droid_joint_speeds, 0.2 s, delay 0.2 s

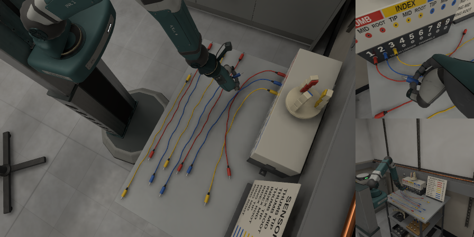R joints -12 54 112 -18 84, 600 148 90, 25 66 -70, 55 -70 -46, 1, tips 18 35 106, 19 57 108, 7 45 62. Torso joints 809. Base. Camera 642 -305 945, -22 25 -94, 94 33 -13

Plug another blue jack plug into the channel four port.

[0.03, 0.05, -0.22, 0.34, 0.67, 1.00, 0.000, 0.000, 0.000, 0.000, 0.000, 0.000, 0.000, 0.000, 0.000, 0.000, 0.000, 0.000, 0.00]
